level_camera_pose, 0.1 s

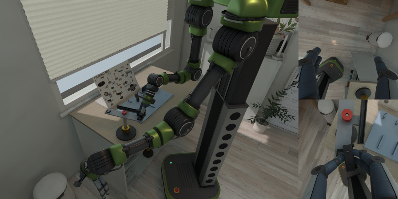R -44 768 880, -34 93 12, 14 -7 99, 14, tips 0 -15 145, 12 16 147, -12 17 146. L -242 783 406, -9 100 -4, -84 -6 54, 126, tips 0 75 145, 12 -74 147, -12 -74 147. Base. Camera 1803, 1 60 80, 100 -1 0
R489692470466593512514493599014t500500500i500500500m500500500 L439696351491600496416494554126t500500500i500500500m500500500 B500500500

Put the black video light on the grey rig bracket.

R488692469466593512514492599000t500524488i500477490m500480491 L439696351491599496416494554126
